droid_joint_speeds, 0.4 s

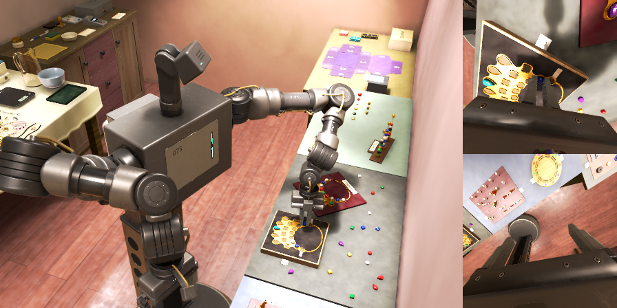R joints -25 140 34 112 -69 39 146, 447 -382 403, 0 0 -100, 0 -100 0, 110. L joints 85 59 -118 130 -57 -24 99, 356 327 44, 8 -12 -99, 82 58 0, 12. Torso joints 830. Camera 898 -715 1206, -52 61 -60, 75 66 0

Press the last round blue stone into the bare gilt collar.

[0.00, 0.00, 0.00, 0.00, 0.00, 0.00, 0.00, 0.00, 0.00, 0.00, 0.00, 0.00, 0.00, 0.00, 0.00, 0.75, 0.001]
